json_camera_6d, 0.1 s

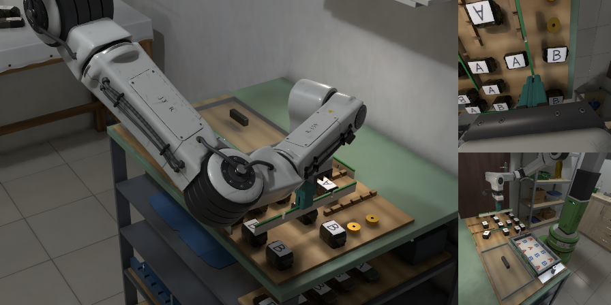R 152 98 1346, 0 85 52, 58 43 -70, 3. Base. Camera 871, 1 -86 -52
{"arm": {"position": [0.152, 0.098, 1.346], "rotation": [0.817, -0.296, 0.495, 0.577, 0.426, -0.697], "gripper": 0.003}, "base": [0.000, 0.000, 0.000]}

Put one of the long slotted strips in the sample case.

{"arm": {"position": [0.129, 0.059, 1.352], "rotation": [0.734, -0.342, 0.586, 0.679, 0.382, -0.628], "gripper": 0.000}, "base": [0.000, 0.000, 0.000]}
